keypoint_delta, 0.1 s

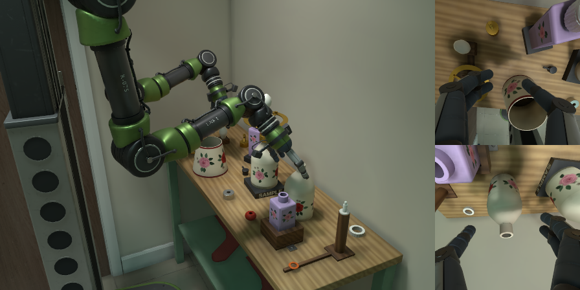R 199 605 1079, 41 88 25, -48 -2 88, 107, tips 0 -63 146, 12 61 147, -12 61 147. L 6 636 1483, 16 98 7, 42 0 -91, 47, tips 0 32 145, 12 -31 147, -12 -31 147. Base. Camera 792, -1 44 90, 100 3 0

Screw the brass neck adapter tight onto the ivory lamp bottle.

R482511490523485508517486515t500500500i500500500m500500500 L527507536500501501470503493t500499500i500499500m500499500 B500500500
